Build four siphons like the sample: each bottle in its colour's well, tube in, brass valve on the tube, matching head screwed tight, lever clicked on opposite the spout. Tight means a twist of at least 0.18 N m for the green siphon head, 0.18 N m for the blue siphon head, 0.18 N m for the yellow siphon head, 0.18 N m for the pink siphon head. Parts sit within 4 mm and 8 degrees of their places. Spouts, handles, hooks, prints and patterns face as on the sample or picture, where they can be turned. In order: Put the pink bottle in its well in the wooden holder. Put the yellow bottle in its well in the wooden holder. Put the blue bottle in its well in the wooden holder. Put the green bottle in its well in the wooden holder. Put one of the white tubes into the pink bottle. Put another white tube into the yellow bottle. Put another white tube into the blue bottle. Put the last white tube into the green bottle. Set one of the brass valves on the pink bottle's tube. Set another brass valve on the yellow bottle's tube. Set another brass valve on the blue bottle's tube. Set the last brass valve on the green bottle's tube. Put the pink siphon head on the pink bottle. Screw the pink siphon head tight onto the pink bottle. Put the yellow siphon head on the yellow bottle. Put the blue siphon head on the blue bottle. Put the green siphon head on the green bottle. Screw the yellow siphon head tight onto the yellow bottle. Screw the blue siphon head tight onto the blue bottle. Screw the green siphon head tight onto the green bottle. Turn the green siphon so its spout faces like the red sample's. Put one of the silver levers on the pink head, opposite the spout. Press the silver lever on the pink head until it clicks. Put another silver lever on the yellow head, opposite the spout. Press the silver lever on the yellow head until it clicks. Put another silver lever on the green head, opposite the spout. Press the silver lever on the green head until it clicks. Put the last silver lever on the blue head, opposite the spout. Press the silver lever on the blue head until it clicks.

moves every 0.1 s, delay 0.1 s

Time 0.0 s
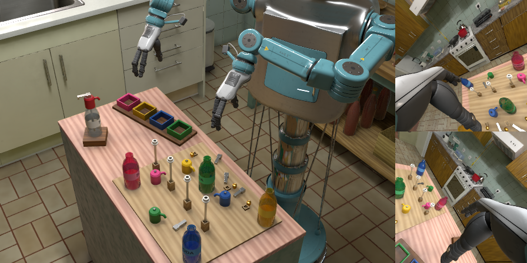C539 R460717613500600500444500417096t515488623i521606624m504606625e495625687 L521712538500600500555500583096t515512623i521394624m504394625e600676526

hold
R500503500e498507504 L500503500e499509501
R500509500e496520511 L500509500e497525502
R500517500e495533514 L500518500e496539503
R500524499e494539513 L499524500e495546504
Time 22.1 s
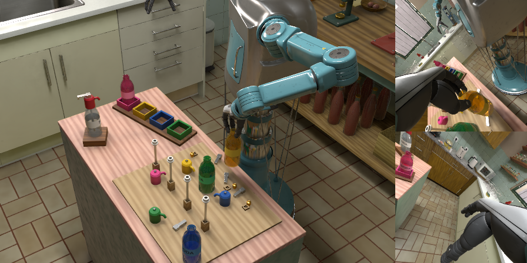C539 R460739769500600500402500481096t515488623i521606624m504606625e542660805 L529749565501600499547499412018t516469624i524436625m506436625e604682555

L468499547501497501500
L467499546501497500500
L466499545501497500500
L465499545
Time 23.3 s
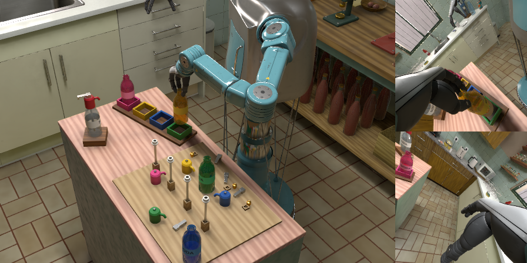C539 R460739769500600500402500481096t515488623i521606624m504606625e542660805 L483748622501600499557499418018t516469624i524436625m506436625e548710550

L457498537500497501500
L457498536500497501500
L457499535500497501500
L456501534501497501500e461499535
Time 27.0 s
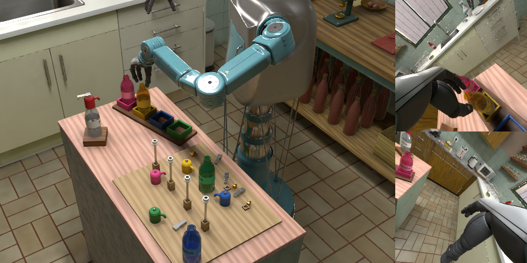C539 R460739769500600500402500481096t515488623i521606624m504606625e541660805 L448755647500600499568500426038t515479625i524427626m506427625e511719578

L513495452500485500500i499500500e529493467
L514498449500484500500
L515498449500484500500
L515499449500484499500
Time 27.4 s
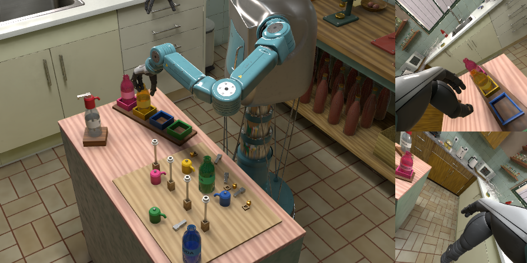C539 R460739769500600500402500481096t515488623i521606624m504606625e541660805 L453753629500600500581500441038t515480625i524427626m506427625e523716565

L514499449500484500500
L514499449500484500500
L515499448500485500500
L514499448500485500500
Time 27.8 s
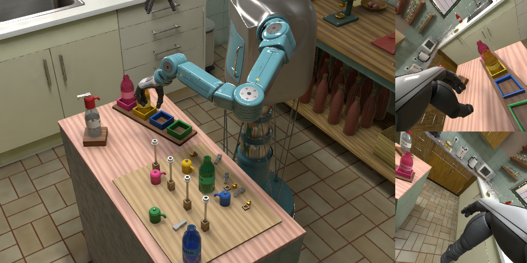C539 R460739769500600500402500481096t515488623i521606624m504606625e542660805 L460753604500600500594500465038t515480625i523427626m506427625e539714554

L514499449500484499500
L514499449500484499500
L515499449500484500500
L515499449499484500500
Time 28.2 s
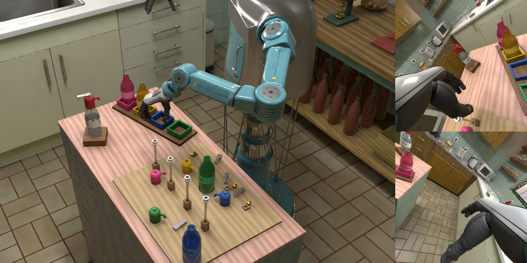C539 R460739769500600500402500481096t515488623i521606624m504606625e542660805 L466752582500600501599500487038t515480625i523427626m506427625e554709548

L515499449499484500500
L514499449500484500500
L514499448500484500500
L514499449500484500500
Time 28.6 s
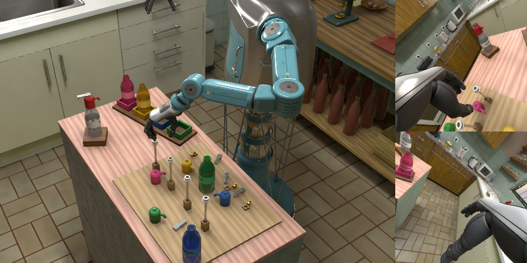C539 R460739769500600500402500481096t515488623i521606624m504606625e542660805 L472752560500600501599500511038t515480625i523427626m506427625e566703546

L514499449500484500500
L514499449499484500500
L514499449499484500500
L515499449500484500500
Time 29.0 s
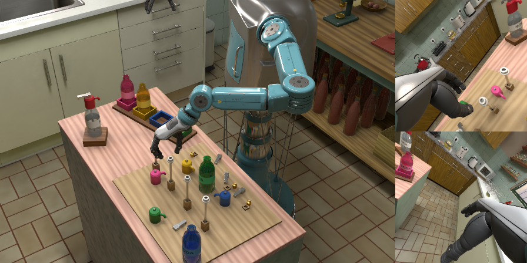C539 R460739769500600500402500481096t515488623i521606624m504606625e542660805 L478751538500600500594500535038t515480625i523427626m506427625e573699545

L515499449500484500500
L514499449499484500500
L514499448499484500500
L514499448500484500500
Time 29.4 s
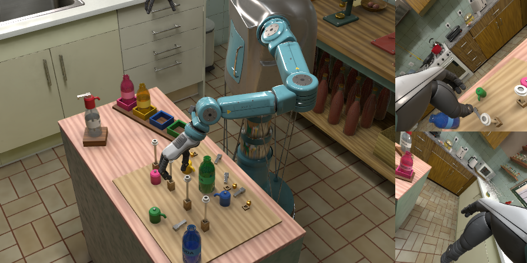C539 R460739769500600500402500481096t515488623i521606624m504606625e542660805 L484751518500600501584500554038t515480625i523427626m506427625e576698546

L514499449500484500500
L514498449499484500500
L514499449499484500500
L514501449499484500500e478506500
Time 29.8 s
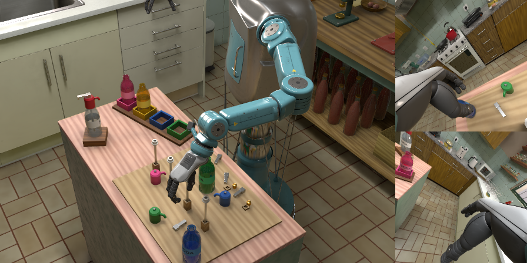C539 R460739769500600500402500481096t515488623i521606624m504606625e542660805 L490750493499600501567500574038t515480625i523427626m506427625e572700545

L513504452499485500500
L510509464499487500500
L507514477499490499500
L502510489
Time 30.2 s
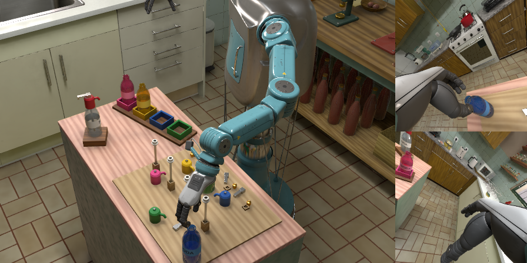C539 R460739769500600500402500481096t515488623i521606624m504606625e541660806 L495753476499600501550500586038t515480625i523427626m506427625e562703546

L500504496
hold
hold
L500507501
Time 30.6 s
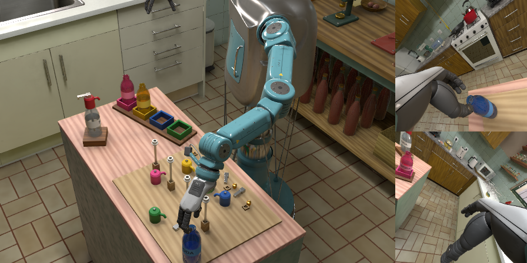C539 R460739769500600500402500481096t515488623i521606624m504606625e541660806 L496755474500600500548500588038t515480625i523427626m506427625e559704547

L500515501
L500518501
L500518500500499500500t500496500i500503500m500502500
L500512500t500494500i500506500m500504500
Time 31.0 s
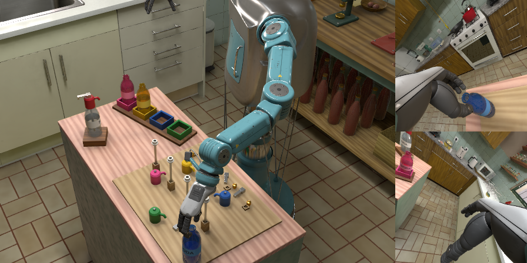C539 R460739769500600500402500481096t515488623i521606624m504606625e541660806 L496761474500600500548500588038t515480625i523427626m506427625e559706547

L500505500t500494500m500504501
Lt500495500i500506500m500504501
L500500500t500495500i500506500m500505500
Lt500495500i500506500m500506500
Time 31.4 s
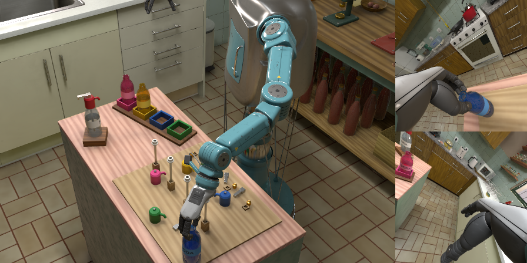C539 R460739769500600500402500481096t515488623i521606624m504606625e541660806 L496763474500600500548500588025t516473625i523434626m506432626e558707547

Lt500495500i500506500m500506500
Lt499500500i500501500m500506500
Lt500496499i500503499m500502499
Lt501491497i499504498m500502498
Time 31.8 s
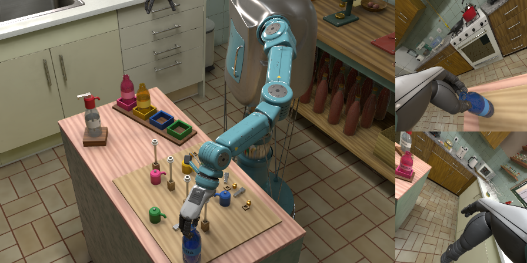C539 R460739769500600500402500481096t515488623i521606624m504606625e541660806 L496763474500600500548500588020t515472625i524437626m506437626e558707547

hold
hold
L500498500500501500500t500493498m500503499
L500490500500502500500
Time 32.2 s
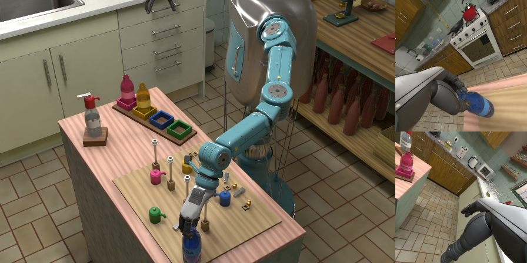C539 R460739769500600500402500481096t515488623i521606624m504606625e541660806 L496763474500600500548500588019t516470624i524437625m506436625e558707547

L500479500500504500500
L500470502500509500500i500505499
L499464504500514500500t501492498m500504498
L498460507500518500500t501491498
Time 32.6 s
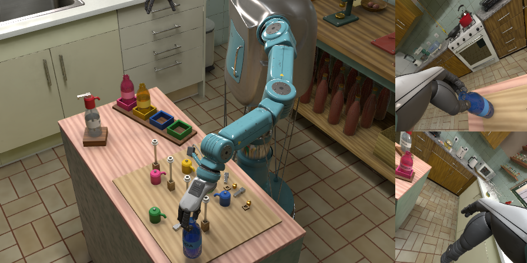C539 R460739769500600500402500481096t515488623i521606624m504606625e541660806 L496753474500600500556500583019t515470624i524438626m506436625e560705546

L498458510500519500500t501490498
L497459516500519500500
L496461522501519500500m500504499
L494466528501519500500t502491498i499506499
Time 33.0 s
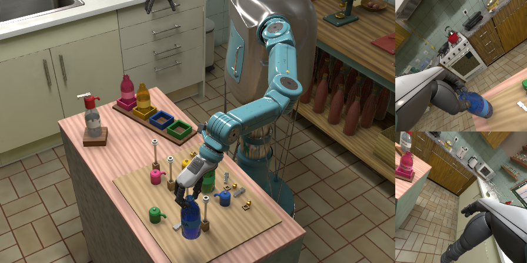C539 R460739769500600500402500481096t515488623i521606624m504606625e541660806 L495736480500600499577500564018t515470624i524438626m507436625e562700546

L493472532500519500500
L493478536500519500500
L493484540501520500500
L492490542501520500500
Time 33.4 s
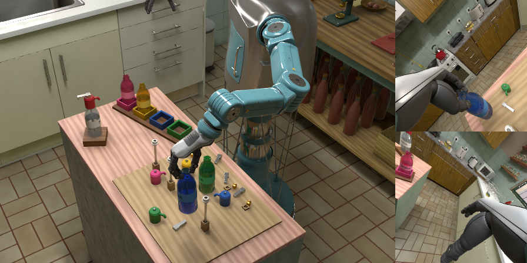C539 R460739769500600500402500481096t515488623i521606624m504606625e541660806 L492725492500600499590501543018t516470625i525438626m507436625e567697545

L491494543501519500500
L491497544501519500500
L491499544501519500500
L491500544501519500500
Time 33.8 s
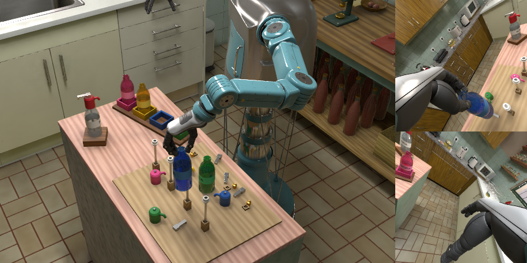C539 R460739769500600500402500481096t515488623i521606624m504606625e541660806 L488722513500600499599500511018t516470625i525438626m507436625e572696545

L491500543501519500500
L491500543501519500500
L491500544501519500500
L491500544500519500500
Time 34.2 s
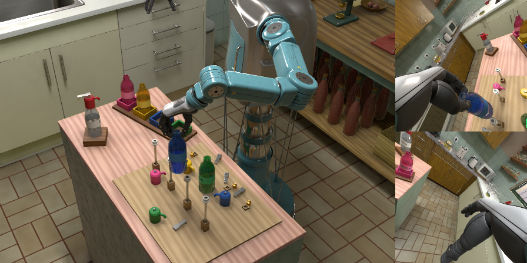C539 R460739769500600500402500481096t515488623i521606624m504606625e541660806 L485722532500600500599500483018t516470625i525438626m507436625e573696545

L491500543500520500500e491501499
L491499543501520500500
L492499544501519500500
L492500544501519500500
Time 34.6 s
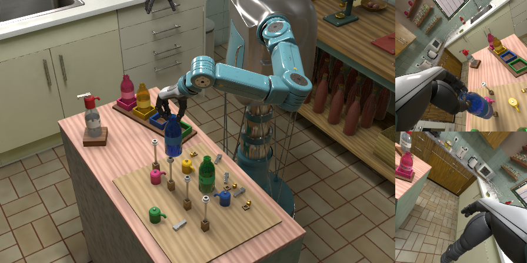C539 R460739769500600500402500481096t515488623i521606624m504606625e541660806 L481722550500600500589500455018t516470625i525438626m507436625e569697545

L491500543500519500500
L491499543500519500500
L491499543501519500500e474504503
L491499543501519500500e474503504
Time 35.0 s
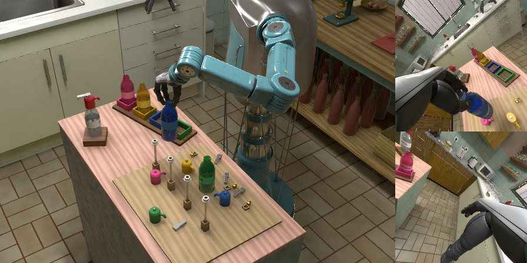C539 R460739769500600500402500481096t515488623i521606624m504606625e541660806 L478722569500600500573500432018t516470625i525438626m507436625e560700546

L491499544500519500500e471504506
L492500544500519500500e469505508
L492500543500519500500e468505510
L491500543500519500500e467505512
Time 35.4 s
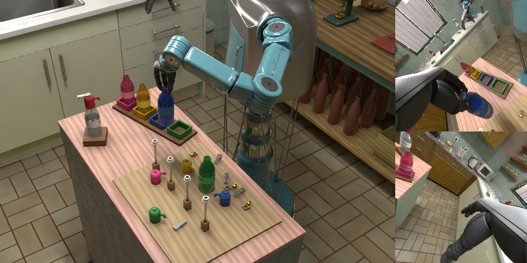C539 R460739769500600500402500481096t515488623i521606624m504606625e541660805 L474722588500600500551500414018t516470625i525438626m507436625e548701549

L491499544501519500500t502491497i498506497e464503515
L491500544501519500500e465504517
L491501543500519500500e464502520
L492505543500519500500
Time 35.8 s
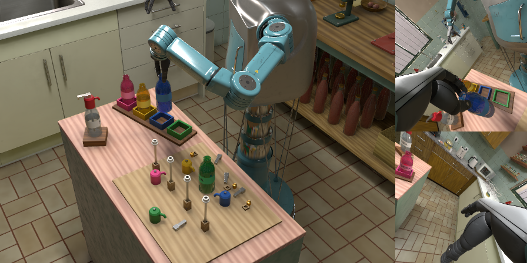C539 R460739769500600500402500481096t515488623i521606624m504606625e541660805 L470722607500600500524500403018t516470624i524438625m507437625e533703555

L492509542500519500500
L492515540501519500500
L493522536500519500500
L494529530500519500500
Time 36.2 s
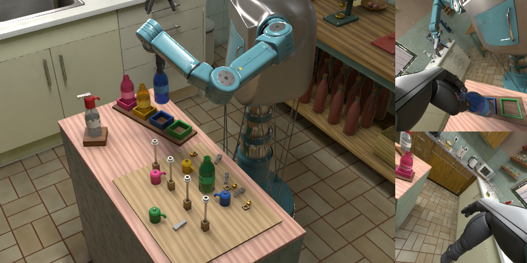C539 R460739769500600500402500481096t515488623i521606624m504606625e541660805 L467727625500600500496500400018t516470624i524438625m507437625e519705565

L495534525500519500500
L497538518500519500500
L498540512500518501500e491514516
L499535506501515501500
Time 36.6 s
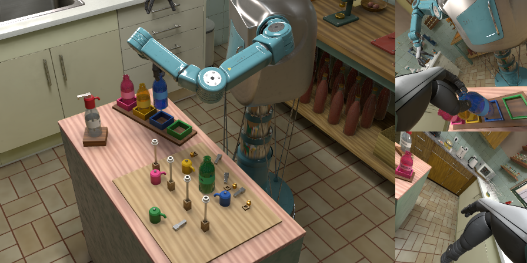C539 R460739769500600500402500481096t515488623i521606624m504606625e541660805 L465742634501600500468500405018t516470624i524438625m507437625e511712575

L499526502500512500500
L500514501
L500504500500502500500
hold
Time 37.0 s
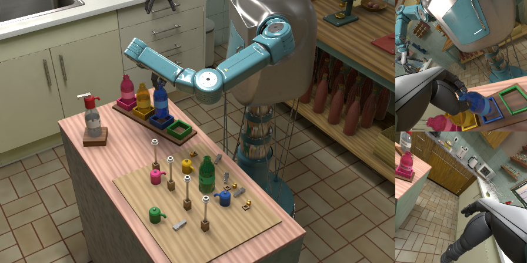C539 R460739769500600500402500481096t515488623i521606624m504606625e541660805 L465751635500600500455500411018t516470624i524438625m507437625e509716580

hold
hold
hold
L500506501
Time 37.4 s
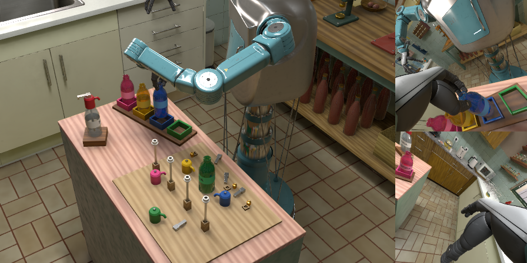C539 R460739769500600500402500481096t515488623i521606624m504606625e541660805 L465751635500600501454501411018t516470624i524438625m507437625e509716580

L500512501
L501513501
L501510501
L500509500
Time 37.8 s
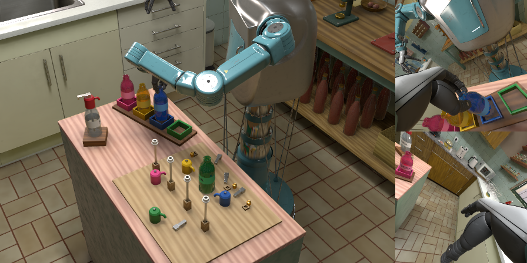C539 R460739769500600500402500481096t515488623i521606624m504606625e541660805 L465756636500600501454501411018t516470624i524438625m507437625e510718580

L500509500
L500509500t500490498i499505499
L500508500
L500508500
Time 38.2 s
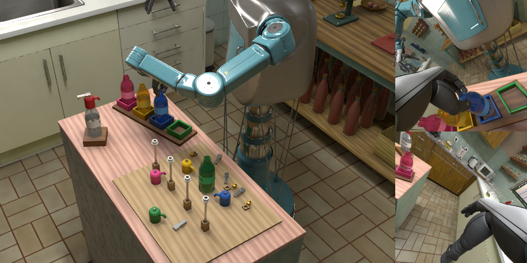C539 R460739769500600500402500481096t515488623i521606624m504606625e541660805 L465760636500600500454501411018t516470624i524438625m507437625e510720580

L500508500
L500505500
hold
hold
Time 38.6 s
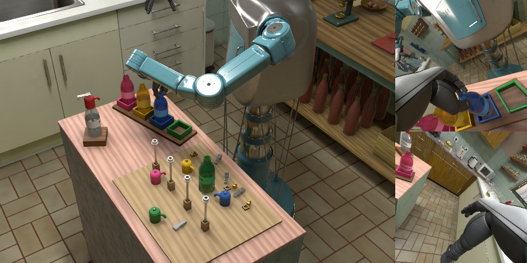C539 R460739769500600500402500481096t515488623i521606624m504606625e541660805 L465762636500600501454501411018t516470624i524438626m507436625e511721580

L500500500500501500500t500495499i500503499m500502499
Lt500499500i500501500m500501500
Lt500501500i500499500m500499500
L500500500500499500500t500501500i500498500m500498500
Lt500502500i500497500m500497500
L500499500t500503500i500497500m500497500
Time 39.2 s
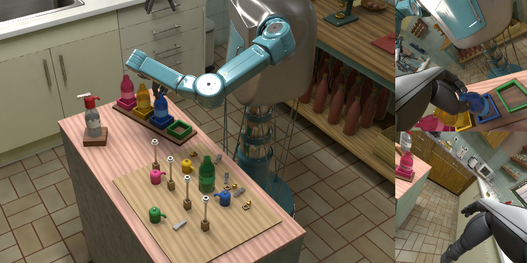C539 R460739769500600500402500481096t515488623i521606624m504606625e541660805 L465762636500600501454501411021t515472625i524436626m507435626e511721580

L500489500500499500500t500508500i500491500m500492500
L501480498499497500500
L505480491499492500500t500504500
L509485483500487500500
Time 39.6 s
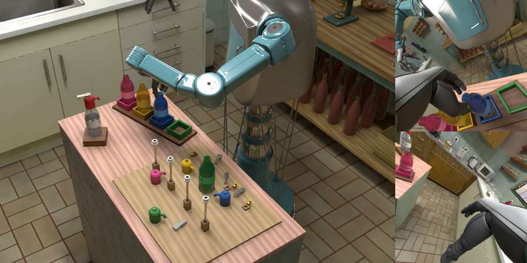C539 R460739769500600500402500481096t515488623i521606624m504606625e541660805 L465758635500600500456500410035t515478625i524428626m507428626e511720579

L512491475501484500500e525496469
L513494471501482500500
L514497470500481500500
L514498471500481500500
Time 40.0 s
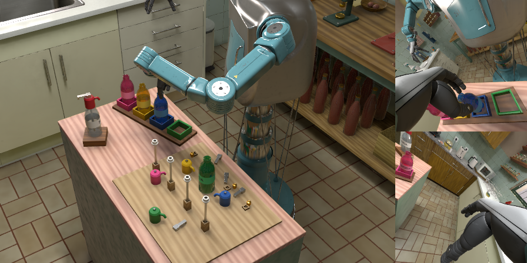C539 R460739769500600500402500481096t515488623i521606624m504606625e542660805 L470753626500600500477500403038t515480625i524426626m507426626e520718568

L514499471500481500500
L514499471500481499500
L515499470500481499500
L515499470500481500500
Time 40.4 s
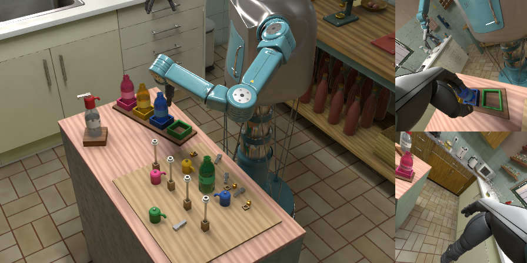C539 R460739769500600500402500481096t515488623i521606624m504606625e542660805 L476752613500600500506500400038t515480625i524426626m507426626e535717556

L514499470500482500500
L514499471500482500500
L514499471500481500500
L514499470500481500500
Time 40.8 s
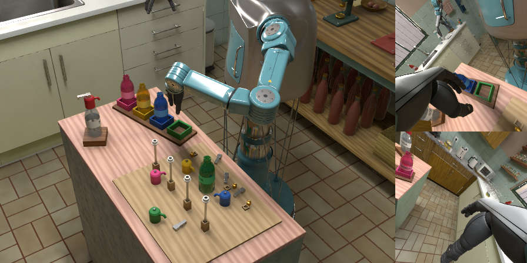C539 R460739769500600500402500481096t515488623i521606624m504606625e542660805 L482752600500600500533500406038t515480625i524426626m507426626e552712549

L515498470500481499500
L514498471500481500500
L514499471500481500500
L514499471500481500500
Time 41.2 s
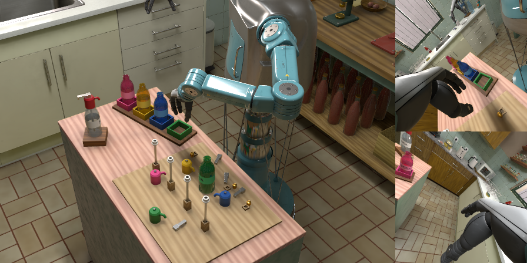C539 R460739769500600500402500481096t515488623i521606624m504606625e542660805 L488751588500600500559500419038t515480625i524426626m507426626e568704546

L515499471500482500500
L515499470500482500500
L514499470500481499500
L514499471500481499500
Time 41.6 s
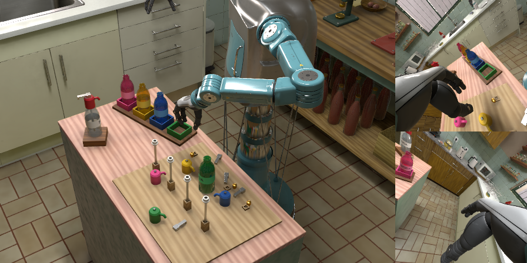C539 R460739769500600500402500481096t515488623i521606624m504606625e542660805 L494751575500600500579500438038t515480625i524426626m507426626e581693546

L514499471499481500500e523483507
L514498470499481500500e521484508
L515499470500481500500
L515501471500481500500
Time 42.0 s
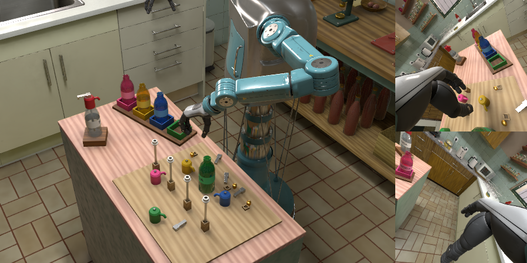C539 R460739769500600500402500481096t515488623i521606624m504606625e541660805 L500750562500600500593500463038t515480625i524426626m507426626e591685549

L514502471499482500500
L513505473499483500500
L510509479500484500500
L507512485500487500500
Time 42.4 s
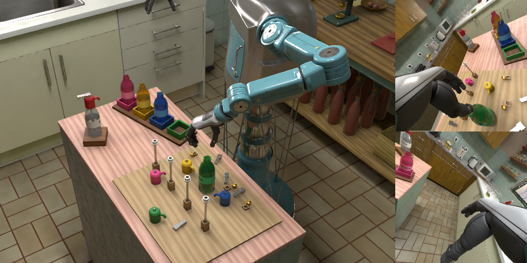C539 R460739769500600500402500481096t515488623i521606624m504606625e542660805 L506751550500600500599500490038t515480625i524426626m507426626e597679553

L504508492500493500500
L501503498
hold
hold
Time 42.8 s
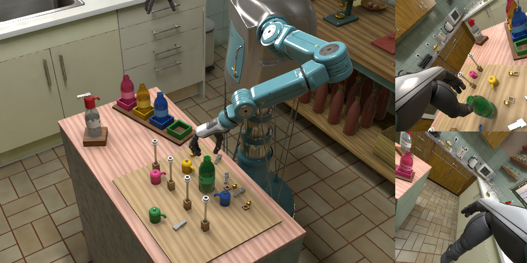C539 R460739769500600500402500481096t515488623i521606624m504606625e542660805 L508755546500600500600500502038t515480625i524426626m507426626e597677553

L501508500
L501516499500499500500
L501519499
L500518500t500495500i500504500m500503500
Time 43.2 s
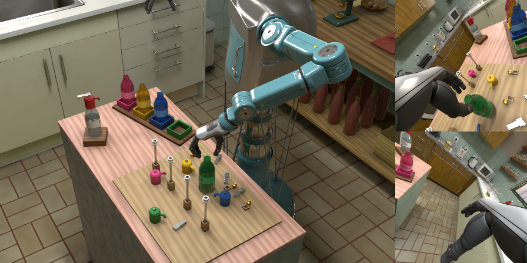C539 R460739769500600500402500481096t515488623i521606624m504606625e542660805 L508757546500600500600500502038t515480625i524426626m507426626e596678553

L500512501t500493500i500506500m500506500
L500505500t500493500i500506500
Lt500494500i500506500m500506500
Lt500495500i500506500m500506500
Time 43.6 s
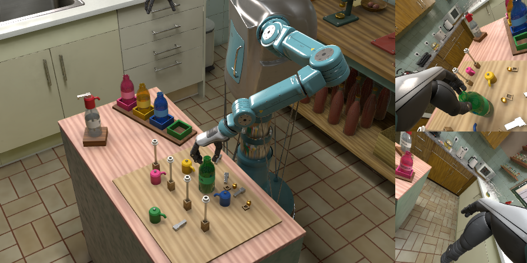C539 R460739769500600500402500481096t515488623i521606624m504606625e542660805 L508763546500600500600500503027t515474625i524432626m507431626e594680552

L500500500t500495500i500506500m500506500
Lt500500499i500507500m500506500
Lt500495498i499502499m500502499
Lt501490497i499503498m499502498
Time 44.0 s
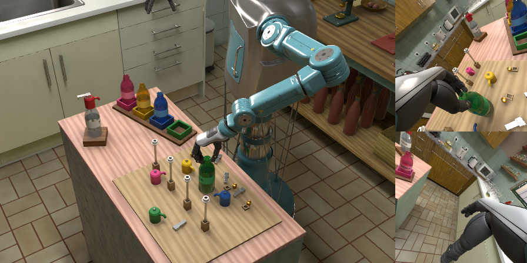C539 R460739769500600500402500481096t515488623i521606624m504606625e542660805 L508763546500600500600500503020t515472625i524437626m507437626e594680552

Lt501487497m499502498
hold
Lt500490498i499505499m500504499
L500498500t500491498m500505498
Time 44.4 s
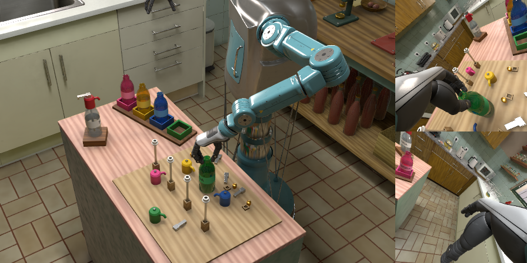C539 R460739769500600500402500481096t515488623i521606624m504606625e542660805 L508763546500600500600500503018t516469624i524436625m506436625e594680552

L500491501500502500500
L499481503500504500500
L496473512500510500500
L492469523500516500500
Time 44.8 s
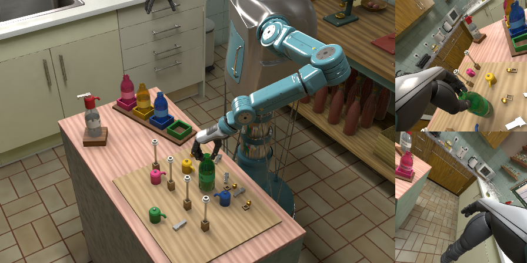C539 R460739769500600500402500481096t515488623i521606624m504606625e542660805 L508759546500600500600500500018t515469624i524437626m506436625e596679552

L488474533500519500500
L486483540500519500500
L485490543500519500500
L484492545500520500500
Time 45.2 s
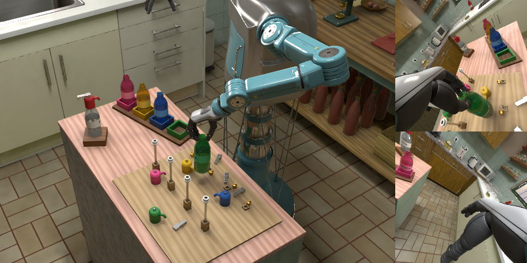C539 R460739769500600500402500481096t515488623i521606624m504606625e542660805 L504749559500600500597500475018t515469625i524437626m506436625e595680552

L484493545500520500500
L484494545501519500500
L484494545501519500500
L484494545500520500500
